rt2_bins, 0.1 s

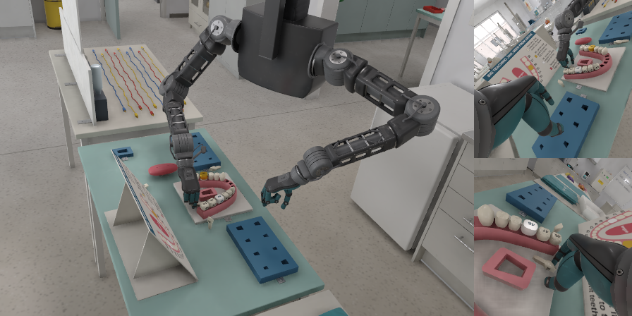R 448 -45 30, -2 -3 -100, 56 83 -3, 16, tips 14 25 124, 15 68 125, 7 44 75, -10 41 66. L 414 272 174, 1 0 -100, -51 86 -1, 29, tips 15 -16 125, 15 -76 126, 7 -44 75, -10 -40 66. Base. Camera 1443 750 1082, -71 -44 -55, -58 81 9

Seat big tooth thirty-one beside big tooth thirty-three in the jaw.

0 129 128 130 128 128 128 213 128 128 128 128 128 128 128 128 128 128 128 128 128 128 128 128 128 128 178 128 128 128 128 128 128 128 128 128 128 128 128 128 128 128
